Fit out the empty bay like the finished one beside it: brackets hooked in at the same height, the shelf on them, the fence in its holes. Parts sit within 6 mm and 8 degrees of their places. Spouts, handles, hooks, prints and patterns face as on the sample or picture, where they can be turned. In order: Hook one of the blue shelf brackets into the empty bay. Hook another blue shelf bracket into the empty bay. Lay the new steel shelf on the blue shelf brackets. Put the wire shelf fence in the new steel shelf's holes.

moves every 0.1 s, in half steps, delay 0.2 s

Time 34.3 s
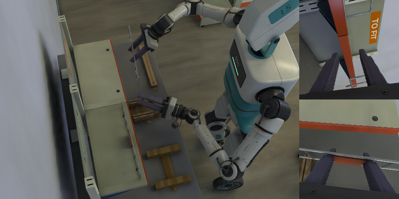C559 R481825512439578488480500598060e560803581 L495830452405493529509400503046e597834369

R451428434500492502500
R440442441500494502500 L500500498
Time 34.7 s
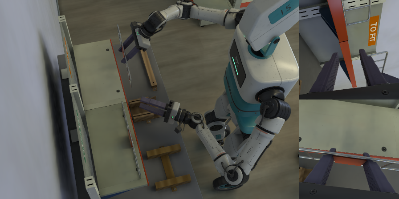C559 R471810498440578485475499597060e548795566 L497829448405492529509400503046e601831364

R454492480
R476498494
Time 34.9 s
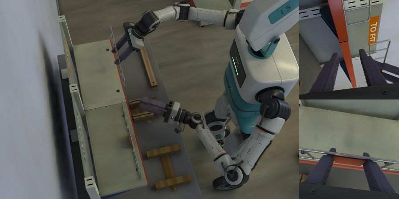C559 R462806492440578483472500596060e543790556 L497830447405492529509400503046e601832364

R492498500
R500500502500500500500
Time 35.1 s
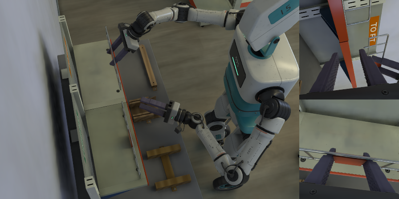C559 R459806491440578483473500596060e543789553 L497830447405492529509400503046e601832364

R500500502
hold
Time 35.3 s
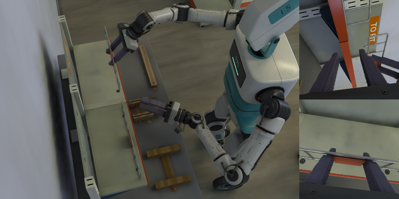C559 R459806491439578483473500596060e543789553 L497830448405492529509400503046e601832364

hold
hold
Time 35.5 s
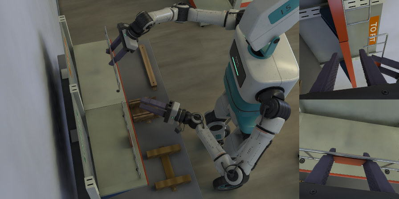C559 R459806492440578483473500596060e543789553 L497830448405492529509400503046e601832364

L500502500
R500498500 L500504500
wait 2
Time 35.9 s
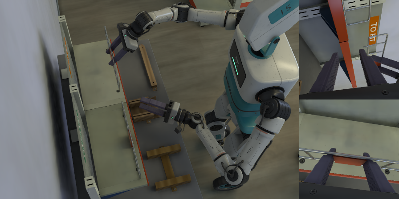C559 R459806492440578483473500596060e543789553 L497830448405492529509400503046e601832364

R497518497 L500500500
R497536495
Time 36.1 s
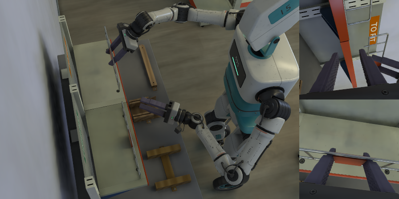C559 R459806492440578483473500596060e543789553 L497830448405492529509400503046e601832364

R497548497500500498500
R500548498
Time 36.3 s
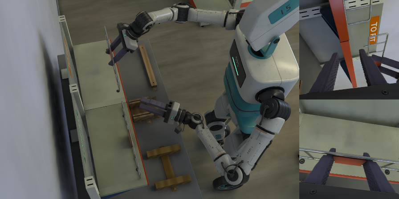C559 R459807491440578483473500596060e543790553 L497830448405492529509400503046e601832364

R500536500
R500524500 L500500500
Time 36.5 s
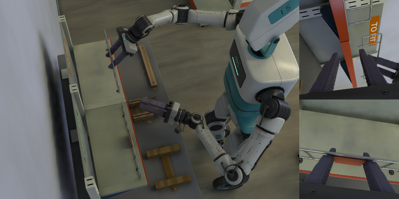C559 R458814491441579483473500596060e543794554 L497830448405492529509400503046e601832364

R500514500
R502514500
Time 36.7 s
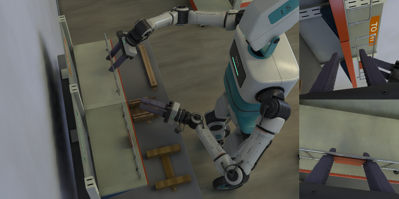C559 R458817491441579483473500596060e544795554 L497830448405492529509400503046e601832364

hold
R500502500
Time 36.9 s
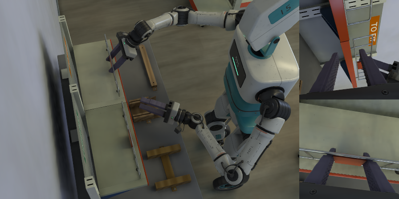C559 R458819491441579483472500596060e544796554 L497830448405492529509400503046e601832364

hold
hold
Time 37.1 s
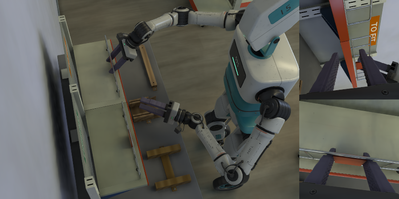C559 R458821491441579483473500596060e544796555 L497830448405492529509400503046e601832364

R500502500
R500506500
R500510502
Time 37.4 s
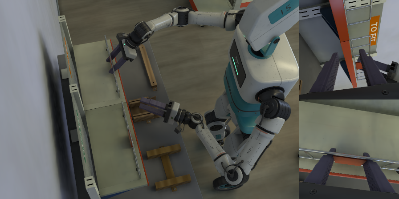C559 R458821491441579483472500596060e544796554 L497830448405492529509400503046e601832364

R500510500500500500520
R500506500
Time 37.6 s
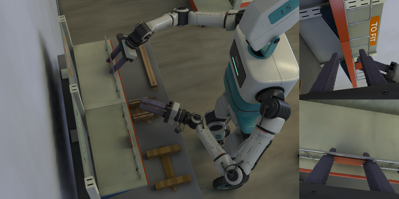C559 R458822491441579483472500596060e544797555 L497830448405492529509400503046e601832364

hold
hold
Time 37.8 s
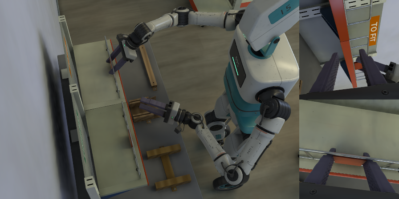C559 R458822491441578482472501596060e544797555 L497830448405492529509400503046e601832364

hold
hold
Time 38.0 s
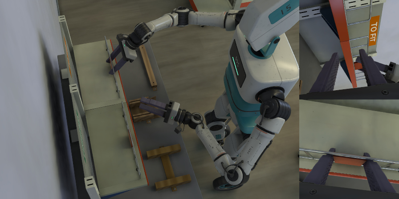C559 R458823491441579482472501596073e544797555 L497830448405492529509400503046e601832364

R502498500
R511488501
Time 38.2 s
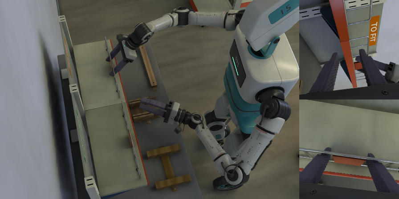C559 R458823491441579483472500596080e544797555 L497830448405492529509400503046e601832364

R520474505
R533456510
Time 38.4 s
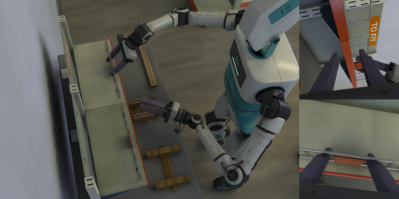C559 R459822491441579483472500596080e544797555 L497830448405492529509400503046e601832364

R542442512
R545438516
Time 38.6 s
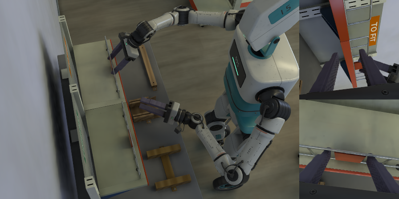C559 R461819492441579483472500596080e545797556 L497830448405492529509400503046e601832364

R545442514
R535454510
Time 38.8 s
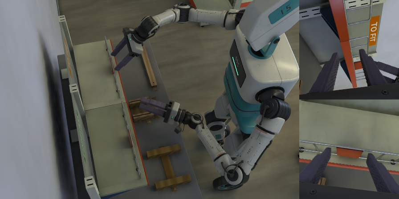C559 R466812493440578483472500596080e545795559 L497830448405492529509400503046e601832364

R524470506
R511484503
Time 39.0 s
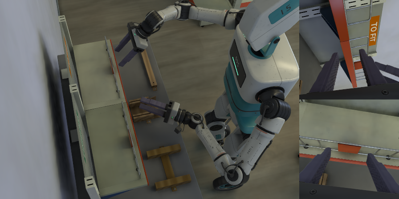C559 R472805495440578483472500596080e545791561 L497830448405492529509400503046e601832364

hold
R500500500500500500500
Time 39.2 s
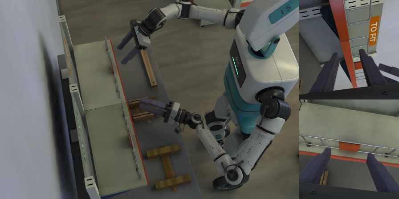C559 R473803495440579483472500596080e545790562 L497830448405492529509400503046e601832364

hold
hold
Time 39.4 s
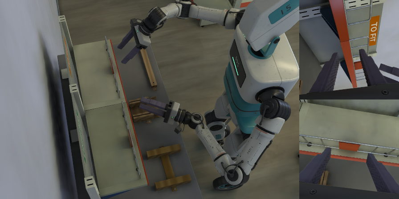C559 R473803495441579483472500596080e545790562 L497830448405492529509400503046e601832364

hold
hold
